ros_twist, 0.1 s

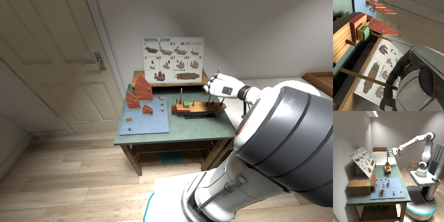R 568 -206 243, 93 -19 -31, 21 98 6, 0, tips 24 53 154, 26 77 156, 9 64 89, -14 60 80, -31 57 74. Base. Head -8 47. Camera 19 144 648, 67 -9 -73, -14 -99 0

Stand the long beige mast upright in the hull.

twist: {linear: {x: 0.000, y: 0.000, z: 0.000}, angular: {x: 0.00, y: 0.00, z: 0.00}}
gripper: {position: 0.000}
thumb: {thumb_x: 0.000, thumb_y: 0.000, thumb_z: 0.000}
index: {index_x: 0.000, index_y: 0.000, index_z: 0.000}
middle: {middle_x: 0.000, middle_y: 0.000, middle_z: 0.000}
ring: {ring_x: 0.000, ring_y: 0.000, ring_z: 0.000}
little: {little_x: 0.000, little_y: 0.000, little_z: 0.000}
cmd_vel: {linear: {x: 0.000, y: 0.000}, angular: {z: 0.00}}
head: {pan: 0.00, tilt: 0.00}
